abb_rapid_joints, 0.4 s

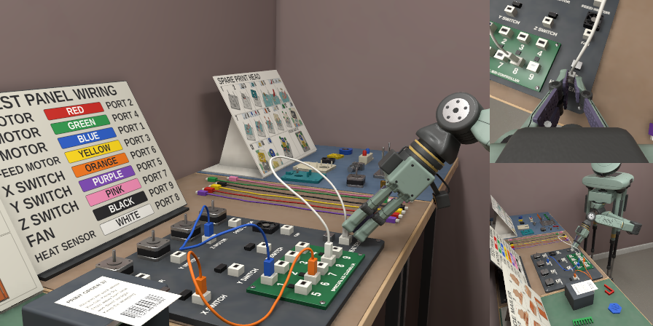R joints -77 85 76 141 -70 -74 -45, 671 -14 894, 61 -22 -76, -35 -94 0, 10. Torso joints 601. Base. Camera 1065 800 1199, -23 -95 -22, -97 23 0
MoveAbsJ [-76.7,84.7,75.6,141.4,-69.6,-74.1,-45.2], vmax, fine, tool0;
g_MoveTo 10.0;
Set_torso [600.9];
Set_base [0.0,0.0,0.0];

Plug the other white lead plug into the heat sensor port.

MoveAbsJ [-76.5,84.8,75.6,141.1,-70.1,-74.3,-45.1], vmax, fine, tool0;
g_MoveTo 25.0;
Set_base [-0.1,0.0,0.0];
